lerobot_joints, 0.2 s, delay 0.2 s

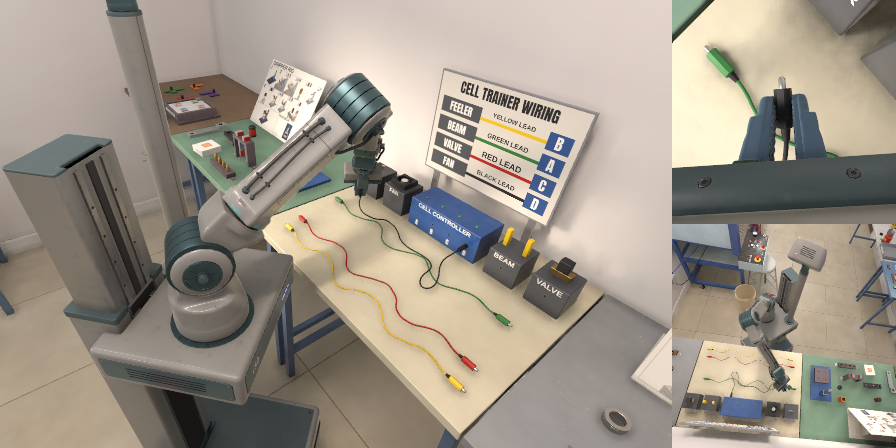R joints -32 49 45 98 -39 28 -8, 289 568 926, -7 41 -91, 98 18 1, 13. Torso joints 544. Base. Camera 383 -471 1555, -13 80 -59, 98 18 4
{"j1.pos": -31.7, "j2.pos": 48.9, "j3.pos": 45.3, "j4.pos": 98.0, "j5.pos": -39.3, "j6.pos": 27.6, "j7.pos": -7.9, "grip.pos": 11, "t1.pos": 543.7, "forward.pos": 0.0, "left.pos": 0.0, "turn_left.pos": 0.0}

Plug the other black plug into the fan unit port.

{"j1.pos": -37.4, "j2.pos": 42.0, "j3.pos": 34.7, "j4.pos": 101.7, "j5.pos": -37.5, "j6.pos": 22.1, "j7.pos": 9.5, "grip.pos": 0, "t1.pos": 543.7, "forward.pos": 0.0, "left.pos": 0.0, "turn_left.pos": 0.0}
